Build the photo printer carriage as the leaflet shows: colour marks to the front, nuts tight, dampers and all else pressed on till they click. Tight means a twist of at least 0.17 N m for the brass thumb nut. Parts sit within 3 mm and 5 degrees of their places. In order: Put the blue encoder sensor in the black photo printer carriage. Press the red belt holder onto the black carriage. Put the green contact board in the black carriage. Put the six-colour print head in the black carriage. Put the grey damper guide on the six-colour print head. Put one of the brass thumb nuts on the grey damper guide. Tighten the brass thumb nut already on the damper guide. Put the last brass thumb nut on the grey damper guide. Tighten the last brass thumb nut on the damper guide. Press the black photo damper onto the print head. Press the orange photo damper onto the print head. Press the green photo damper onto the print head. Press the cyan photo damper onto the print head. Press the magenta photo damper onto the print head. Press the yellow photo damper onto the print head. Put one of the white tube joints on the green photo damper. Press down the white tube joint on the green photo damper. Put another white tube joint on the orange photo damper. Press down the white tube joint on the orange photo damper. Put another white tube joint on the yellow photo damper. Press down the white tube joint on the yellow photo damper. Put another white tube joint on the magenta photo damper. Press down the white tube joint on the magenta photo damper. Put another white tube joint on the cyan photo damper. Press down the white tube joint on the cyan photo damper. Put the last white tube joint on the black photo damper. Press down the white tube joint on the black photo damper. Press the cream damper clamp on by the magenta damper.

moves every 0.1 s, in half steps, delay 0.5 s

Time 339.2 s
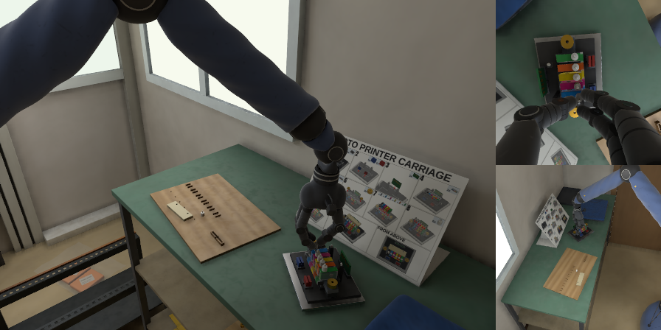C528 R543655443495600499400495499002t500486677i515513679m485508677e455502405

R496506498
R498506502
R498504502
R498504500
R498506500
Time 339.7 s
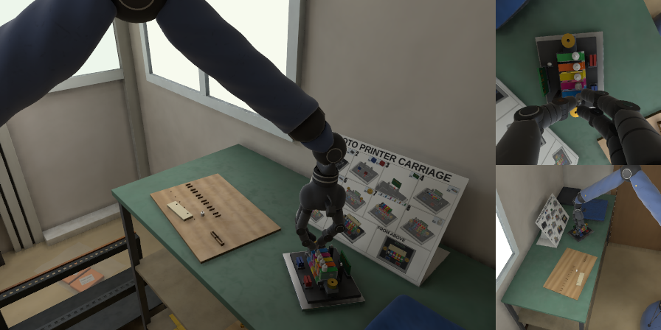C528 R544655443498600502400498499002t500486677i515513679m485508677e455501403

hold
R498504500t500503499i500495498
hold
Rt500504498m500499499
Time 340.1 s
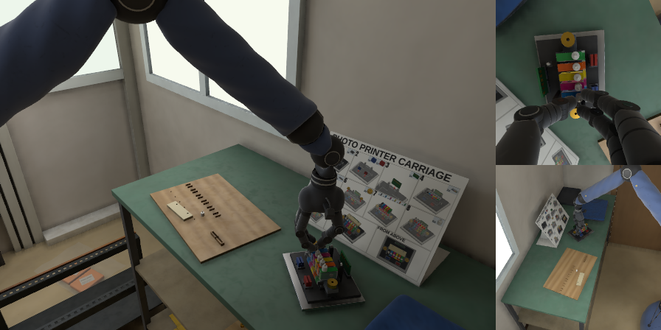C528 R543657443499600502400499499002t500486676i515513678m485508677e456502403

Rt500503499i500496499m500499500
R498502500t500501500i500499500
R498500500t500499500i500501500m500501500
R498498500t500497500i500502500m500502500
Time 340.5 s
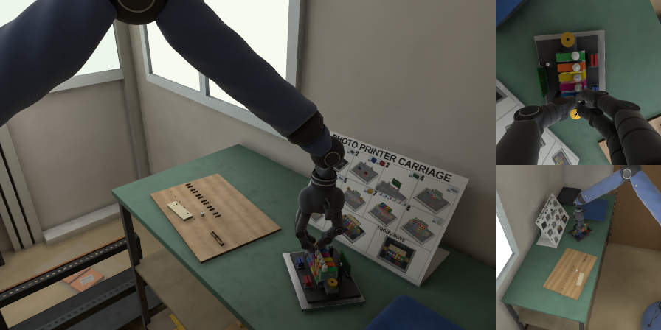C528 R543657443499600502400499499002t500486676i515513678m485508677e456502403

R498496500t500496500i500503500m500504500
R496488500t500495500i500504499m500505500
R496478500t500489500i500512499m500514501
R496472500t500482500i500518500m500522501
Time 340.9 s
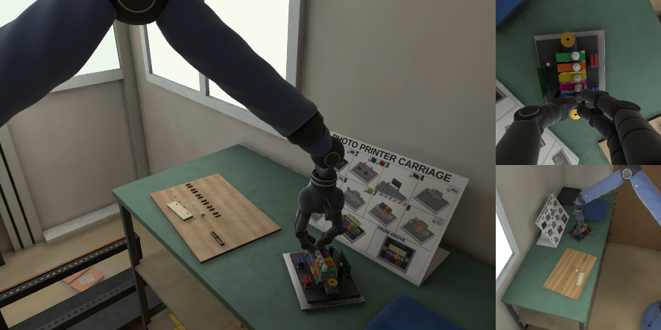C528 R543657443499600502400499499002t500486676i515513678m485508677e456502403

R498472500t500484500i500517500m500520501
R498480500i500510500
hold
Rm500502500
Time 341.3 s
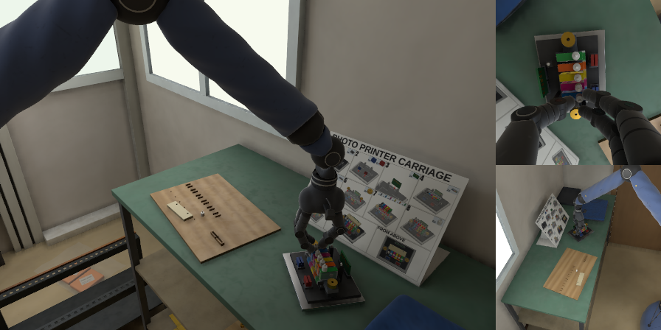C528 R544657443499600502400499499009t500482676i515516678m485512677e455502403

hold
R500496500
R514496502
R528494507498500498500
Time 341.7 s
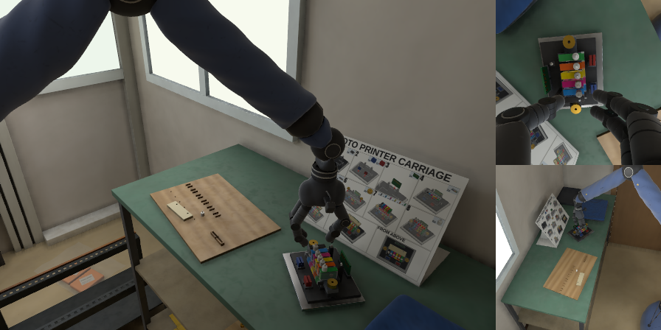C528 R543652443499600502400499499047t500464676i515534678m485533678e454499402

R536496511496500498500
R534496511
R518502507
R504506500
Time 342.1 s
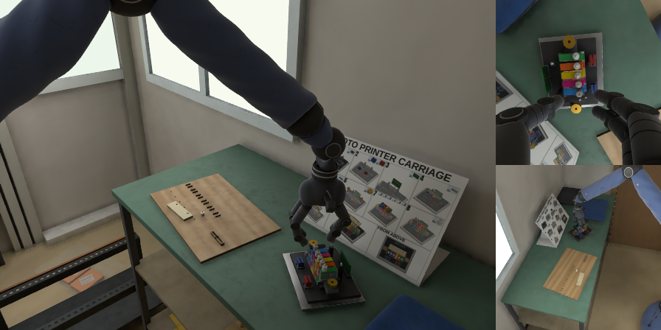C528 R544652443499600502400499499049t500463676i515535678m485535678e454499402

R496506498
R494508498
R494512500
R494514500i500502501
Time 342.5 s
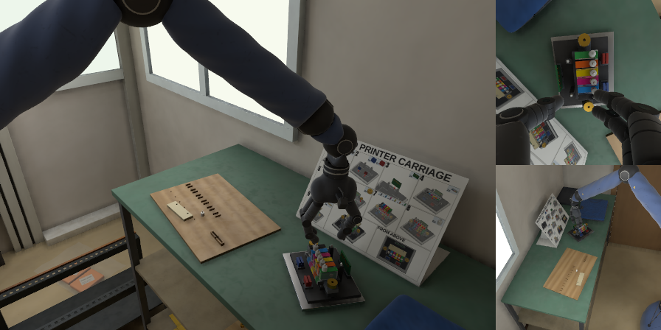C528 R552651446499600500400499499049t500463676i515535678m485535678e456504406

R496512500i500503502
hold
R496508500500500498500i500505503
hold
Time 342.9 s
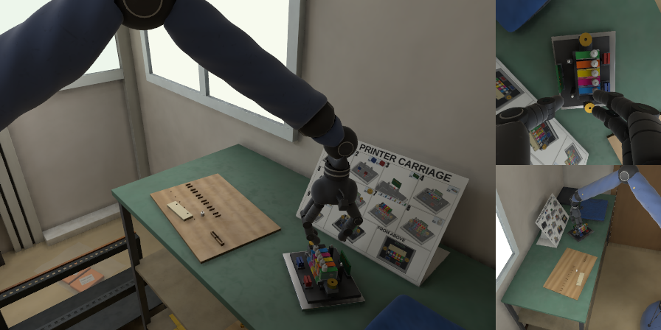C528 R551653445499600500400499499049t500463676i515534677m485535678e457505407

R496504500t500504500i500500502m500496500
R494486502t500511500i500491501m500488500
R486466506t500511500i500490501m500488500
R459458521t500511500i500488500m500488500
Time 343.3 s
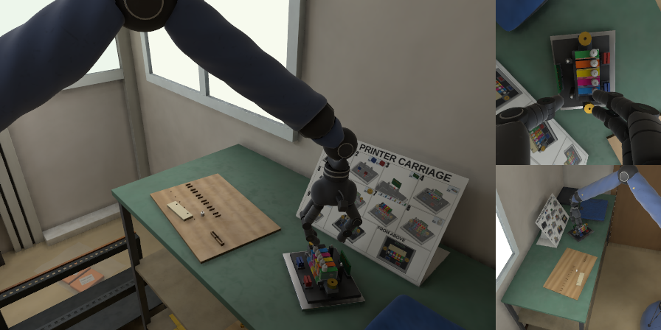C528 R551653445499600500400499499048t500463676i515533677m485535678e457506407

R433462540t500502500i500498500m500498500
R412474556500496500500t500509497i500493498m500493498
R400486565500496502500t500502500i500499500m500499500e473474529
R396496569500496502500t500508498i500493498m500493498
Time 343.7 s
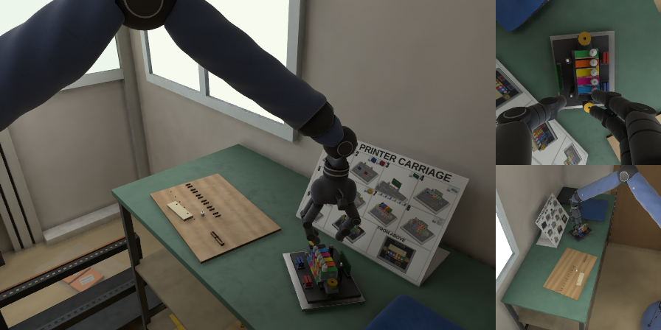C528 R551652446499600500400499499036t500470676i515529678m485528678e457505407

R394500569500496502500t500499502i500499501m500499501
R394502569500496504500t500503499i500497499m500497499
R392504569t500510496i500492497m500492497
R394506567502496502500t500502500i500499500m500499500
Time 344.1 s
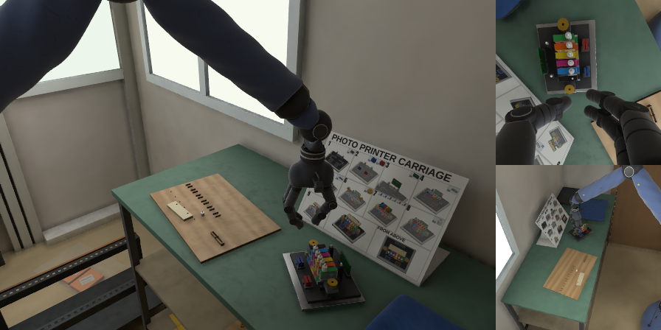C528 R536645456500600500400500497018t500480675i515520677m485520677e449495408

R394510567502496502500t500504499i500497499m500496499
R396514567500496504500t500493503i500504502m500505502
R394520567500496504500i500503502m500504502e499514542
R398524565t500495502e501516544
